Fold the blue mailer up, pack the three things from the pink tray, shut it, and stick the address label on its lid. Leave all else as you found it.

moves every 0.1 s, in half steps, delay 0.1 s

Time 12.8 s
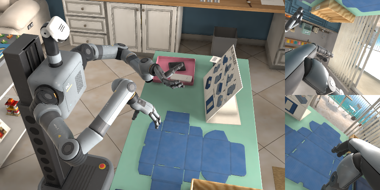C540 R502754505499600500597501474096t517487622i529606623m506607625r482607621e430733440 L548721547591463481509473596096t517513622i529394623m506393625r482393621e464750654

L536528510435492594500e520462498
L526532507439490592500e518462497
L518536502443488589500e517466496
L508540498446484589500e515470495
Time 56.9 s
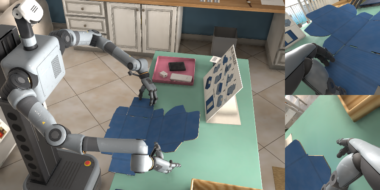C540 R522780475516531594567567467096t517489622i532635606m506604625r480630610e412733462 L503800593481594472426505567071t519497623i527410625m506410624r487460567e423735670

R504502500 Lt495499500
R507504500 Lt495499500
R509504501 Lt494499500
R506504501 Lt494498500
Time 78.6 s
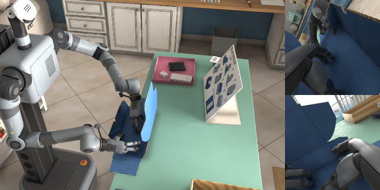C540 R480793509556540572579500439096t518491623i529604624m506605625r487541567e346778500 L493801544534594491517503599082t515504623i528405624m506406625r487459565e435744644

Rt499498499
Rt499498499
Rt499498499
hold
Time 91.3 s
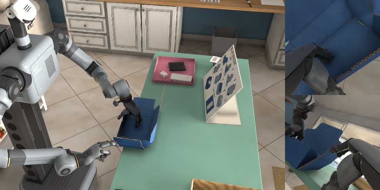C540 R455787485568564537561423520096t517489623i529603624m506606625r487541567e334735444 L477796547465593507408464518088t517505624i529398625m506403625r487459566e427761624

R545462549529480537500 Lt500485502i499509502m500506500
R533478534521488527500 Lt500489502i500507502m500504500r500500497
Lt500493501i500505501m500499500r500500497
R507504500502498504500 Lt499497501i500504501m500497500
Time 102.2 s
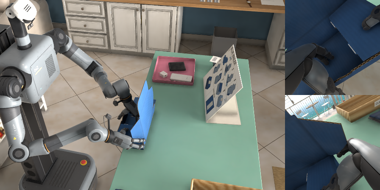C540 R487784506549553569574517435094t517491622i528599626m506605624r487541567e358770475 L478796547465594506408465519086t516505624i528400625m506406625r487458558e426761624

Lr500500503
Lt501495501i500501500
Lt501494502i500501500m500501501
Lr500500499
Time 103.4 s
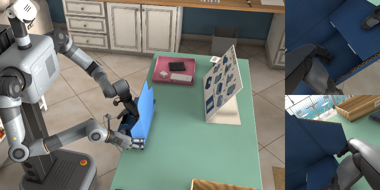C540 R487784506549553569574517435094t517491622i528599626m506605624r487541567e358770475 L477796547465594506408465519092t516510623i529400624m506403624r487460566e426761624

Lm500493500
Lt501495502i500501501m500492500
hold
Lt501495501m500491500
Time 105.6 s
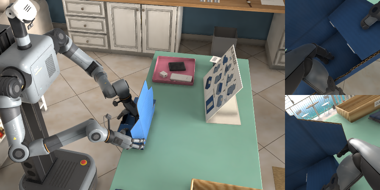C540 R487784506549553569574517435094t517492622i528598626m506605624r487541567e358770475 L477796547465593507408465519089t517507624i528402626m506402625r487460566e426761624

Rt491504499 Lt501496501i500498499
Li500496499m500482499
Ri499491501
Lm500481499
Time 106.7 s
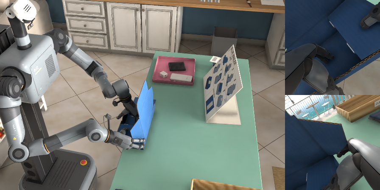C540 R487784506549553569574517435094t517491622i528599625m506605624r487541567e358770475 L477796547465593507409464519090t517507624i528400625m506401625r487460566e426761624

Lm500478497
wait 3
Rt491504500 Lm500478497
Lt500497501
hold
Lm500477497
Lt500498501m500493500
Lt500495501i500502500m500501500r500500499
Lt500490502i500504501m500505500r500500497
Ri499491501
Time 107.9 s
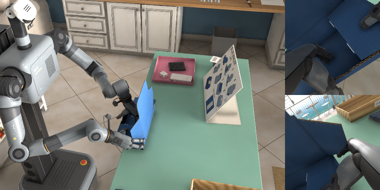C540 R487784506549553569574517435094t517491622i528598626m506605624r487541567e358770475 L477796547465593507409464519092t516509623i528400625m506401624r487460566e426761624

Lt501488504r500500497
Lt501490503i500503501m500500501r500500497
Lt500493502m500499500r500500497
Lt500497501i500501500m500498500r500500497
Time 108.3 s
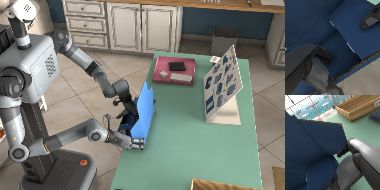C540 R487784506549553569574517435094t517491622i528598625m506605624r487541567e358770475 L477796547465593506409464519088t517507624i528400625m506405625r487460562e426761624

Ri499491502 Lt500499501i500499500m500498500r500499499
Lt500499500m500498500
Lm500498500r500499502
Li500498499m500497500r500500503
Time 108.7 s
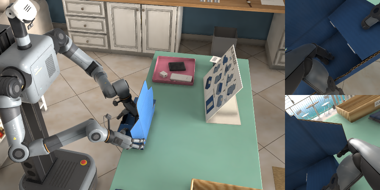C540 R487784506548553569574517435094t517491622i528598625m506605624r487541567e358770475 L477796547465594506408465519088t517507623i528402626m506404625r487459560e426761624

hold
Lt499500500i500497499r500501502
hold
L494534506t500501500m500496500r500500502
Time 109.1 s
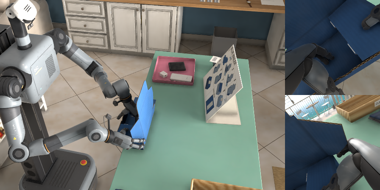C540 R487784506549553569574517435094t517491622i528598625m506605624r487541567e358770475 L477796547465594506408465519089t517508623i528402626m506404625r487460563e426761624

Li500496499m500494500r500500502
L491534506t500501500i500496499m500493500r500500503
Li500496499m500493500
Ri499490502 Li500496499m500492500
L494534506i500495498m500492500
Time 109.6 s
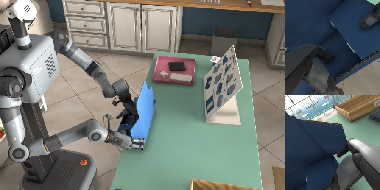C540 R487784506549553569574517435094t517491622i528598626m506605624r487541567e358770475 L477796547465594506408465519093t517510623i528400625m506402624r487460566e426762625

Lm500490500
Ri499491502 Li501494498m500490501
Li501493498m500489501
Li501493497m500487501
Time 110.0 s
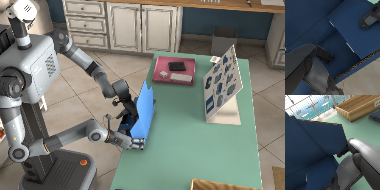C540 R487784506549553569574517435094t517491622i528598626m506605624r487541567e358770475 L477796547465593507408464519093t517510623i528400625m506402624r487460567e426761624

Ri499491501 Li501493497
Ri499492501 Li501493498m500486500
Lm500485500
Ri499491502 Lm500484500
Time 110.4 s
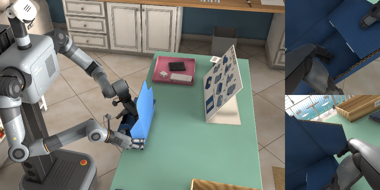C540 R487784506549553569574517435094t517491622i528598625m506605624r487541567e358770475 L477796547465593507408464519094t517510623i529397624m506401624r487460567e426761624

Ri499490502 Lm500483500
Lm500482500
Ri499491501 Li500501500m500480499
Li500504501m500479498
Ri499491502 Li500504502m500478498
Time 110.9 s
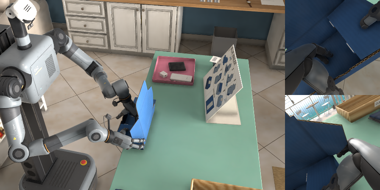C540 R487784506549553569574517435094t517491622i528598626m506605624r487541567e358770475 L477796547465593507408465519096t517510623i529393623m506401625r487460567e426761624

Ri499491502 Lm500478497
Lm500477497
Lm500477497
Lm500476496
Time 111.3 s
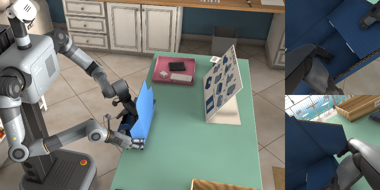C540 R487784506549553569574517435094t517491622i528598626m506605624r487541567e358770475 L476796547465593507408464519095t517510623i529397624m506401625r487460567e426761624

hold
Lm500475496
hold
Lm500475495
Lm500474495
hold
Lm500474495
Lm500473495
hold
Lm500473494
Rt492504500
Lm500472494
hold
hold
hold
Lm500472494
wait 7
Lm500471493
hold
hold
R504516500
hold
R502510501491500499500t496511502i500497501m500496500
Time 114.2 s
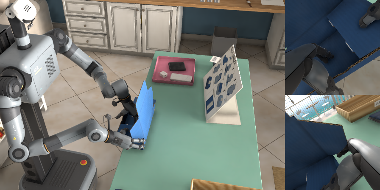C540 R487784506549553569574517435094t517492622i528599626m506605624r487541567e358770475 L476796547465593507408464518096t517510623i529397624m506399624r487460567e426761624

R495494504483508497500t498515502i500501500m500490500 L499536506
R489482507473516495500t499516501i500501499m500487500
R488480509463520491500i500502499m500487500 L496536507m500472494
R489484514453518488500t500503499m500490500 L496536507
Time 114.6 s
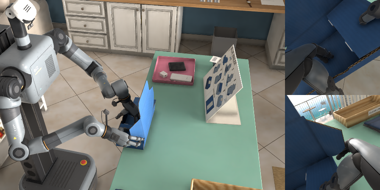C540 R484781506555561558569507428076t517505624i529601625m506593624r487541567e356772479 L476796547465593507408464518096t517510623i529397624m506398623r487460567e426762624

R489488522447506484500t499502499m500495500 L496536507
R492492525449496483500t499509500i499494502r500500499
R500500516469494490500t500521498i499488502m500493499r500500497 Lm500474495
Rt501531495i499481503m500488498 Lm500475495
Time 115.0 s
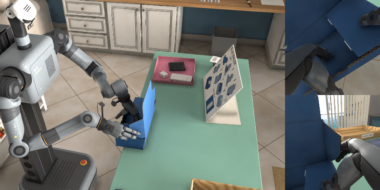C540 R481778509563570534565476428066t518513623i529603624m506586624r487541566e353775486 L475796547465594507408465518096t517510623i529397624m506397623r487460567e426762624

R509504505497498498500t502525494m500489498r500500497 Lm500476495
Rt499481502i499488500m500505501r500500502
R506504501499500502500i499488499 L506504501500500500500m500476496
Ri499486499
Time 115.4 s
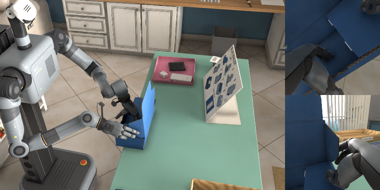C540 R481778509564570532565473429047t518525623i528596625m506580624r487540565e353775486 L475796547466594508408465518096t517510623i529397624m506396623r487460567e426762625

Ri499484498 Lm500487497
R502504504500498500500t499494500i499488498 Lm500506502
Lm500509503
Rt499496499 Lm500512503
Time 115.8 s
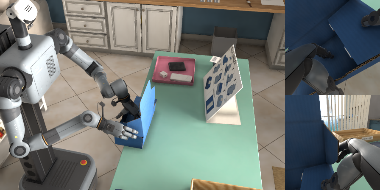C540 R482778508563570532565474429059t518509624i527584623m506585624r487541566e353775486 L477795547468594508407467518096t517510623i529397624m506380621r487460567e426762625

Ri499493500 L497512501500502507500i500502500m500512503
R502506508498498499500t498497500i499494501 L493524503501502514500t500495501i500504501m500514503r500500499
R502500501500500500500t498498500 L502500501500500500500t500490503i500505502m500514504r500500497
Lt500486503i500506502m500516504
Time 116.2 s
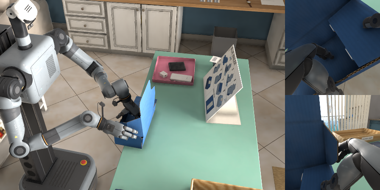C540 R482778509563570533565474429060t518508623i527583624m506585624r487541566e353775486 L477795547466594507408466518096t517510623i528400625m506386622r487460566e426761624

Ri500496501 Lr500500497
Rt499500500 Lt501490502i500506500m500506500r500500497
Ri500499500 Lt501492501m500505500r500500497
Rt500501500i500499500 Lt501511498i501491498m500496500r500500504
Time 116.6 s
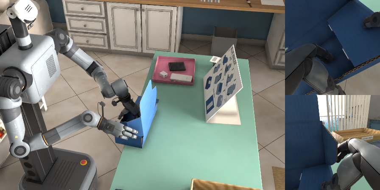C540 R482777509563570533565475428060t516507623i527581625m506585624r487541566e353775486 L477795547468594507407467518080t516500625i528406627m506400625r487460563e426762625

Ri500499500 Lt501515496
Ri500499500 Lt501516496m500495499
Ri500500501 Lt500509497
R498502503498498499500t499501500 L494512501500500507500
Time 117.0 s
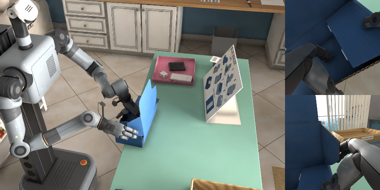C540 R482778509563570533565475429060t517508623i527582625m506585624r487541566e353775486 L477795547467594507408466518096t517514622i529397625m506397625r487460566e426762625

R498506508497498498500t499501501i500501500 L489528503501502514500
R499506509497498498500 L489530503501502514500t500499501
R501506506 L489530503t500497501m500500502
Lt500495501m500500503
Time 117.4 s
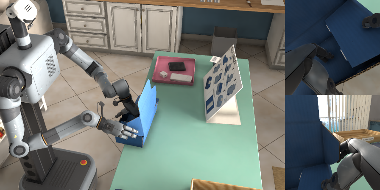C540 R481778510564570532566473430058t517511624i527586625m506585624r487541566e352775486 L477796547464593507409463518096t517517620i529397625m506396622r487460566e426761624

Lt501493502
Rt498497499i500498499 Lt501493502m500500503
Rt498496499 Lt501493503m500500504
R505512515500492500500t498495499 L492532502
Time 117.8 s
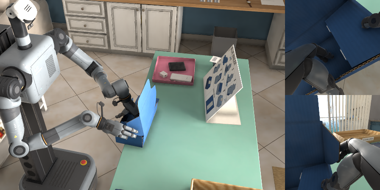C540 R481778510564570532566473430058t517511624i527586624m506585624r487541566e352775486 L477796547465593507408464519096t517513621i529397625m506396623r487460566e426762624

R505520534499480502500i500497500 L492534502504500512500t500494502
R506520539494464510500t498495500 L490536501506500513500
R511514532486448522500t498495500e549450397 L490538501
R517510527483442532500e578424377 L490538501504502517500
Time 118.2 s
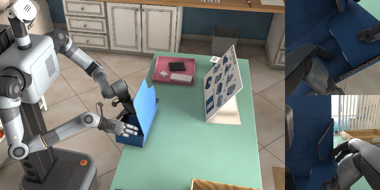C540 R481780516554574541579474444059t517509623i527584624m506585624r487541566e354773482 L477796547467594509408466517094t517507624i529397625m506397624r487460566e426761624

R517508522485446540500i500499501 Lt500501500
R517508522487448548500i500501501
R518506525488450551500 Lt500501500m500498502
R516502517481450547500t499499500i500502500
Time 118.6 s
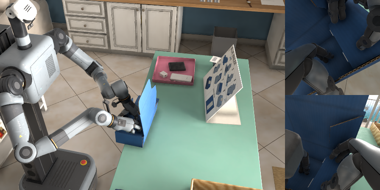C540 R482782521511588546598497481061t516506623i527582625m506585624r487541566e372756460 L477796547467594510408466517096t517509623i529397625m506397625r487460566e426761624

R512498507472448539500t501502500i500502499
R510494499466446533500t501503500 Lm500498502
R508494498465446530500i500501500
R509496496466444521500m500502500
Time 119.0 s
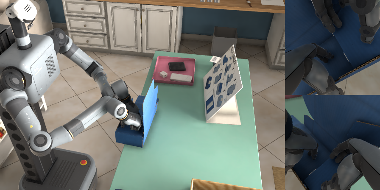C540 R482782522476593528597521512061t516507623i527584624m506584624r487541566e393740458 L477796547467594510408466517096t517510623i529397625m506397624r487460566e426761624

R510500492466442510500
R509502489469440497500m500502501 Lm500497502
R510504487472438488500m500501501
R511504486475438483500r500499501
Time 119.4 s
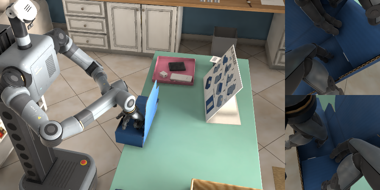C540 R482781519467594487581535547061t516508623i527585625m506585625r487541566e405731463 L477796547467594509408466517096t517509623i529397625m506397624r487460566e426761623

R509506485475438483500 Lt499500500
R507508485479440480500
R504510486487442476500 Lm500496502
R499512486498444468500
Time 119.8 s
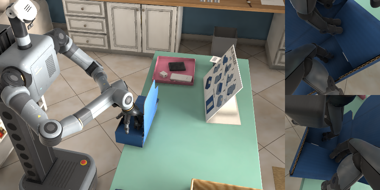C540 R484781516494592462558534574061t516508623i527585625m506586625r487540567e405728462 L477796547467594509408466517096t517510623i529397625m506397624r487460566e426761623

R497514489510446464500m500499500 Lt500499500
R496520488523454462500
R496526488534464464500r500501499
R493532489546478467500 Lm500495502
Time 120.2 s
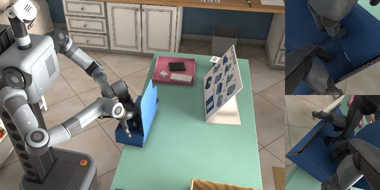C540 R484784514532592477533512594061t516508623i527585625m506585625r487540567e393731453 L477796547467594510408466517096t517509623i529397625m506397625r487460566e426761623

R493536489556492471500
R498530487545500481500
hold
R507508497504502500500 L491538504t500499500m500495502
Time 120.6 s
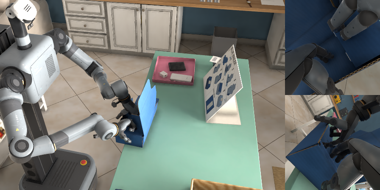C540 R482788513550586508526476594061t516508623i527586625m506585625r487541566e377736447 L477796547467594510408466517096t517509623i529397625m506397625r487460566e426761624

Rr500500501
Ri500497499 Lt501498500m500494501
hold
Rt500501500i500498500m500498499 Lt501498500
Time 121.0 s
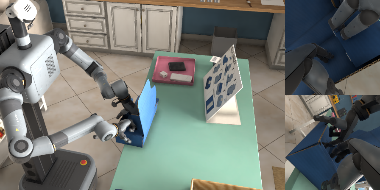C540 R482788514550586508527476593061t516508623i527586624m506585625r487540567e377736447 L477796547467594509408466517095t517508623i529397625m506397625r487460566e426761624

R503508499496500502500t500505500i500499500m500495499 Lt500497500
R499512502491500504500i500500501m500495500e507494500 Lm500494501
R498514503488498504500t500505500m500495500
R498516503485498505500t500504500m500495500
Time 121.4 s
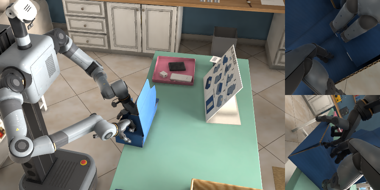C540 R481789514549587504527480594055t516512623i527587624m506580625r487540567e377736447 L477796547467594510408466517092t518505623i529397625m506397624r487460566e426761624

R499514502487500506500t500504500m500495500
R503510499489500503500t500504500i500501500m500501500 Lm500493501
R506508499491500504500t500503500i500501500m500501500
R506508499491500504500t500503500
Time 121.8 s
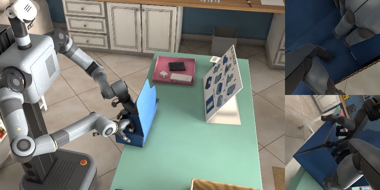C540 R480791514547588497527489596050t516517623i527587625m506578625r487540567e379736448 L477796547467594509408466517092t518505623i529397625m506397624r487460566e426761624

R507508497491500504500t500503500
R507508497491500504500t500503500 Lm500493502
R506508499491500504500t500503500
R506508499491500504500t500503500
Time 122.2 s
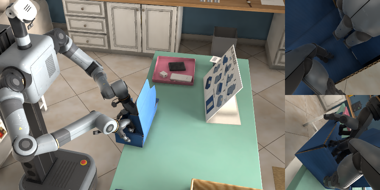C540 R480791514545589491527496596047t517520623i527588625m506579625r487540567e380736448 L477796547467594509408466517092t517505622i529397625m506397624r487460566e426761624

R506508499493500503500
Rt500503500 Lm500493501
hold
Rt500499500
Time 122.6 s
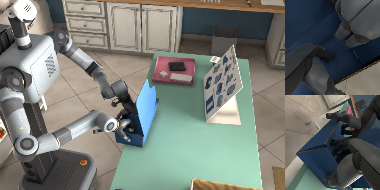C540 R480792514544589488527500596044t517523624i527588625m506579625r487541567e382736449 L477796547467594509408466517092t517505623i529397625m506397625r487460566e426761624

Rt501504499i500497500m500496499r500500498
hold
Ri500497500r500500497
Rt500505499i500497500m500496500 Lm500492500
Rt500506499i500497500r500500498
